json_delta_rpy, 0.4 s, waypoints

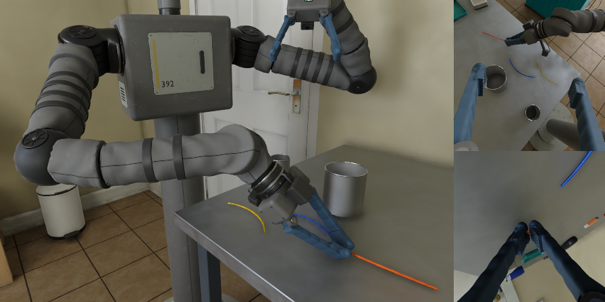R 627 81 875, 49 54 -68, -43 83 35, 1. L 380 191 1197, 50 -47 -73, -67 -74 1, 124. Camera 936 -295 1215, -84 43 -32, 46 89 -3

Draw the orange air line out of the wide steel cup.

{"right": {"position": {"x": 0.0, "y": 0.1, "z": -0.2}, "rotation": {"roll": 0.4, "pitch": 0.4, "yaw": -0.2}, "grip": 0.11}}
